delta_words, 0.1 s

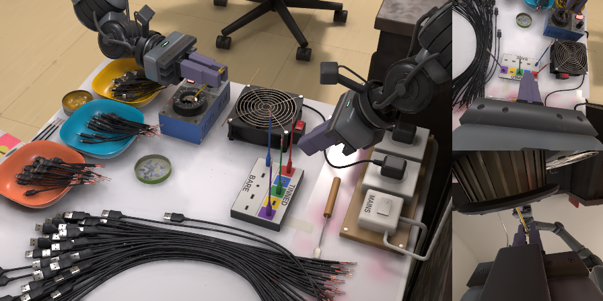R -26 628 823, 84 0 -54, 54 0 84, 11. L 119 654 677, -59 77 25, 38 0 92, 0. Base. Camera 780, -1 70 71, 100 2 0

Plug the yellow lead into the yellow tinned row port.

R close 11 L right 0 open 1 B500500500
